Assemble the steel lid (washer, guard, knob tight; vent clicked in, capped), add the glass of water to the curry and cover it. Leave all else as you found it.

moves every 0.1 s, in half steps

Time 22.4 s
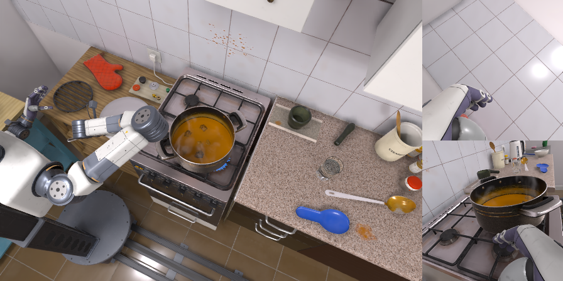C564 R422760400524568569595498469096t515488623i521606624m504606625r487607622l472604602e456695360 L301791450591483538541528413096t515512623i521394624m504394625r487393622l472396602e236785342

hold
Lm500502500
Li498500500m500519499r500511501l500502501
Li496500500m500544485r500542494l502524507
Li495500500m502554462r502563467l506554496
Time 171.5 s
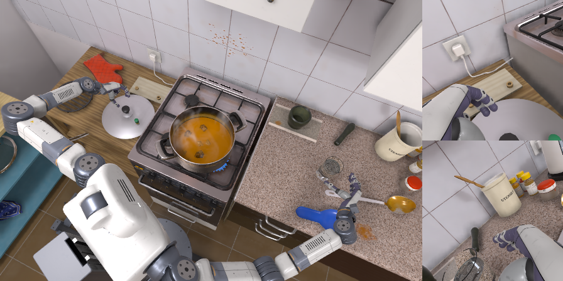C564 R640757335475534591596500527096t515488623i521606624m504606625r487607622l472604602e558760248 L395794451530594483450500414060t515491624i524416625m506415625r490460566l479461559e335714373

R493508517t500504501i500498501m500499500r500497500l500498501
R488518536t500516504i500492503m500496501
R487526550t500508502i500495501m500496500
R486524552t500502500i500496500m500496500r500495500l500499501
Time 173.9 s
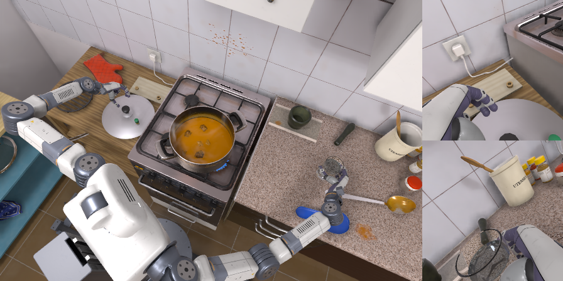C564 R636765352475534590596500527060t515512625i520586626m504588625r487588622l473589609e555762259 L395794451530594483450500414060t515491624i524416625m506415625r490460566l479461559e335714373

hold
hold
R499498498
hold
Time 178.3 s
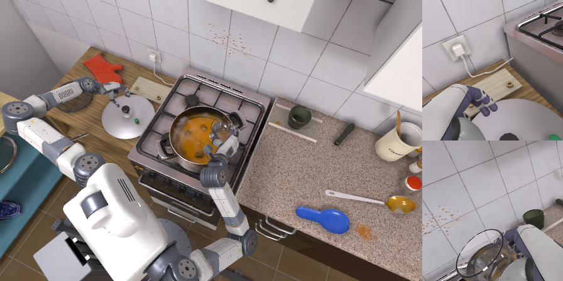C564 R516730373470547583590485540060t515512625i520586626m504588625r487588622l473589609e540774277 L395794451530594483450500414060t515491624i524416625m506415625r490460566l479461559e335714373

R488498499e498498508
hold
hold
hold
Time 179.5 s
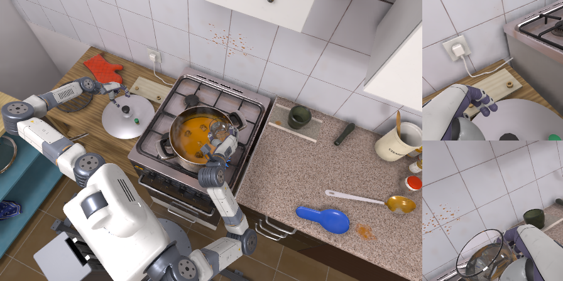C564 R515729373470547583590485541060t515512625i520586626m504588625r487588622l473589609e539774278 L395794451530594483450500414060t515491624i524416625m506415625r490460566l479461559e335714373

hold
hold
hold
hold
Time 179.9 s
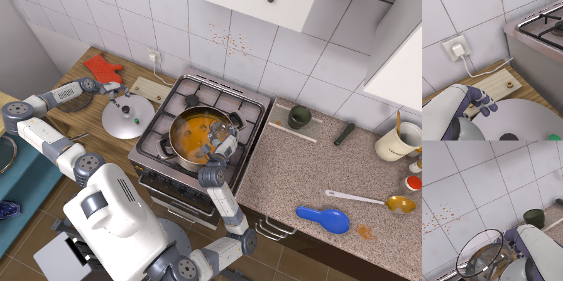C564 R515729373470547583590485541060t515512625i520586626m504588625r487588622l473589609e539774278 L395794451530594483450500414060t515491624i524416625m506415625r490460566l479461559e335714373

R482502506496500491500t501531494m500489499r501496499e512482509
R465510513492500483500e520466520
R447516519488502474500e510462538
R442520522485502469500e495468550
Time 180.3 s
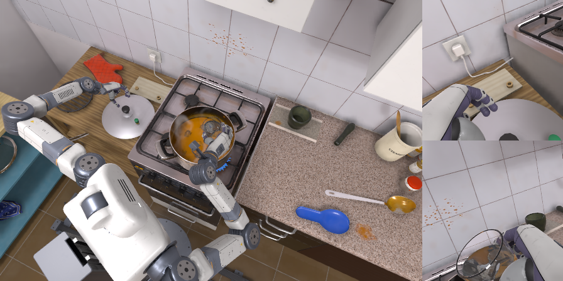C564 R508733376477555581588476541060t515512625i520586626m504588625r488589621l473589609e541769282 L395794451530594483450500414060t515491624i524416625m506415625r490460566l479461559e335714373

R450518518485500465500e491472547
R464516511485500463500e498470537
R480514505487500463500e503470526
R487512503487500465500e507470520
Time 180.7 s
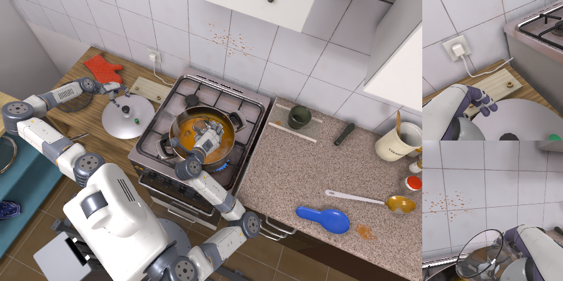C564 R502737378493566575580459544060t515512625i520586626m504588625r488588621l473589609e540763290 L395794451530594483450500414060t515491624i524416625m506415625r490460566l479461559e335714373

R493510502489500470500e507476514
R494506500492500477500t503537491i500482498m500485499r500494500l500493500e505480512
R494506500493500481500
R494504500492500483500
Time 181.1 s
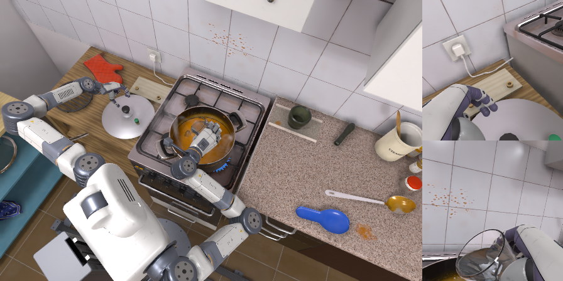C564 R501739379504571570572449547059t516511625i520584625m504586625r487587621l473583609e541759292 L395794451530594483450500414060t515491624i524416625m506415625r490460566l479461559e335714373

R496506501494500484500r500495500l500501500
R496504499494500484500l500499500
R496504499494500484500
R494504500494500484500
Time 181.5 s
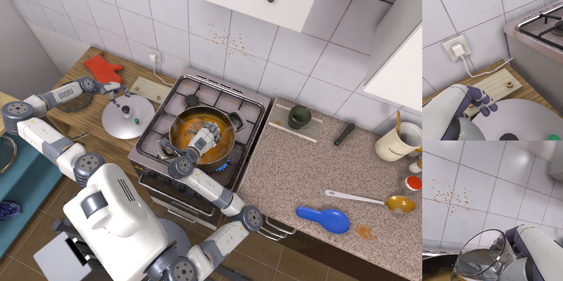C564 R501741379512573567566444549059t517511625i520585625m504586625r487587621l473582609e542757294 L395794451530594483450500414060t515491624i524416625m506415625r490460566l479461559e335714373

R494504500496500484500
R496504501495500486500t499537490l500499500
R498502499495500486500
R496502499495500486500
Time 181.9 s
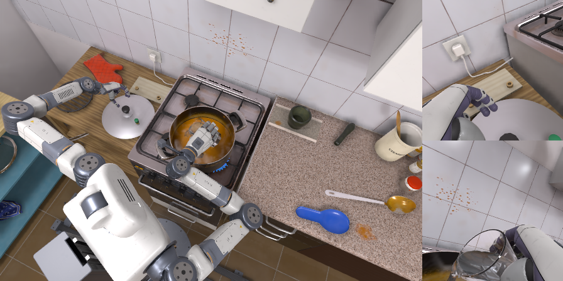C564 R500742379520573565561439551059t516511624i520584625m504586625r487587621l473582609e541755295 L395794451530594483450500414060t515491624i524416625m506415625r490460566l479461559e335714373

R496502499495500486500e504484507
R496502499495500486500
R496500499495500488500
R496502501495500488500
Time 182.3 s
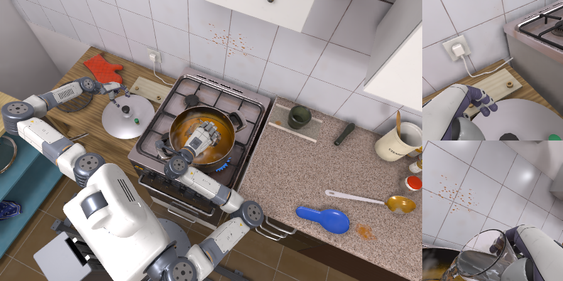C564 R500742379525573563556436552059t516511624i520584625m504586625r487587621l473582609e542753297 L395794451530594483450500414060t515491624i524416625m506415625r490460566l479461559e335714373

R496502501495500486500
R496500499495500486500t498537491m501487498r501496500l500498500e495502505
R496500499495500486500
R496500501495500488500
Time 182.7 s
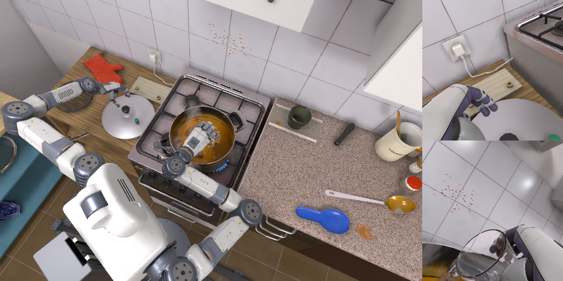C564 R499743379533573560549432555059t516511624i520584625m504586625r488587622l473582609e541752298 L395794451530594483450500414060t515491624i524416625m506415625r490460566l479461559e335714373

R498498501495500486500
R496498501493500486500
R496498499494500484500
R494498498496500484500
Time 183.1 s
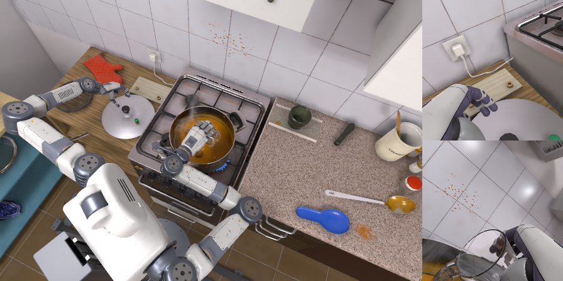C564 R499743379540571558542430557059t516511624i520584625m504586625r488587622l473582609e540750300 L395794451530594483450500414060t515491624i524416625m506415625r490460566l479461559e335714373

R496496501495500486500
R496496501495500486500t498537491m500487498l501499500
R496496501493500486500
R496496501494500484500
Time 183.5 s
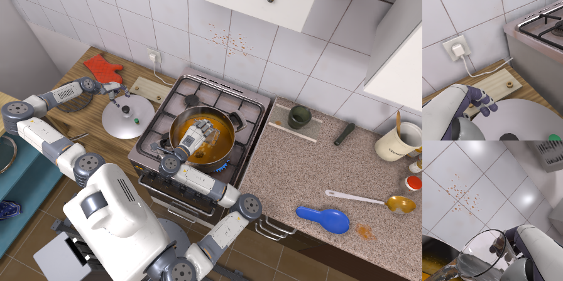C564 R499743380547569555536428560059t516511624i520584625m504586625r488587622l473582609e540748301 L395794451530594483450500414060t515491624i524416625m506415625r490460566l479461559e335714373

R496494501494500484500
R494494500494500482500e498474514
R491492502493500481500
R491490502493500480500
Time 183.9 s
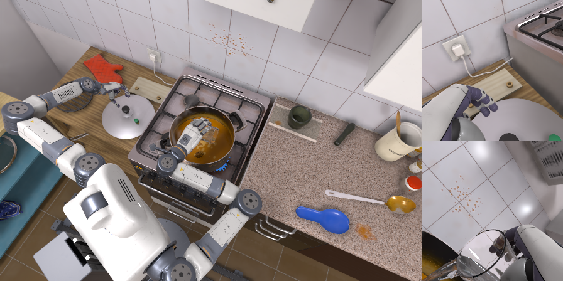C564 R498741380555565552526427563059t516511624i520584625m504586625r488587622l473582609e539743304 L395794451530594483450500414060t515491624i524416625m506415625r490460566l479461559e335714373

R491490502492500477500
R491490502490500475500
R489490503489500472500
R486490505490500468500
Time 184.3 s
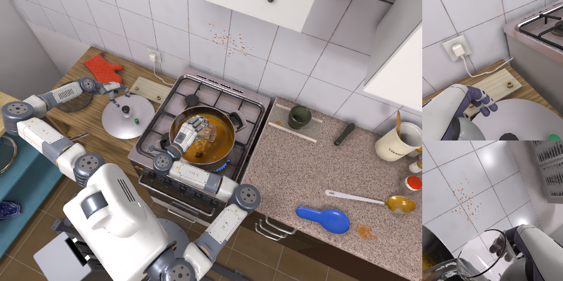C564 R496739380566557548513428568059t516511624i520584625m504586625r488587622l473582609e538738308 L395794451530594483450500414060t515491624i524416625m506415625r490460566l479461559e335714373

R487490503489500470500
R489492503490498475500
R496494501494500484500e497494505
R498498499t503539490i500481498m500484498r500495500l499497501
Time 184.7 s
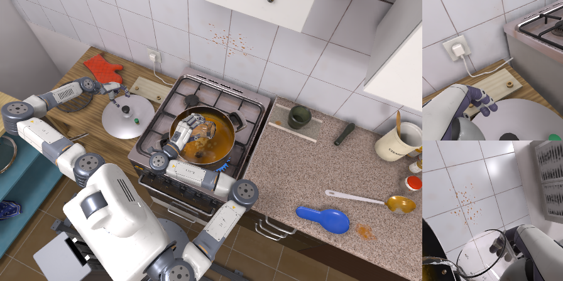C564 R495738381574549545502430572059t516511624i520584625m504586625r488587622l473582609e536734310 L395794451530594483450500414060t515491624i524416625m506415625r490460566l479461559e335714373

R498500499500500500500
hold
R500498500t499540490l501500500
hold
